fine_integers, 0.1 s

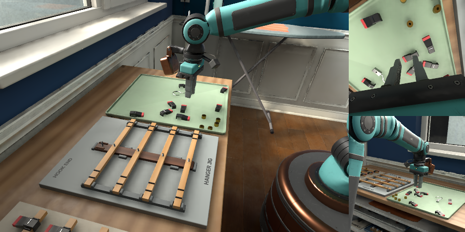R 751 7 81, 0 0 -100, 32 95 0, 27. Base. Camera 738 764 467, 7 -83 -55, -99 -12 4
75113,657,8122,5174,30980,22,2717,0,0,0

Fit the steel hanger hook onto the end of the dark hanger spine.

75421,-3932,8132,2103,31360,24,2717,1,-2,0
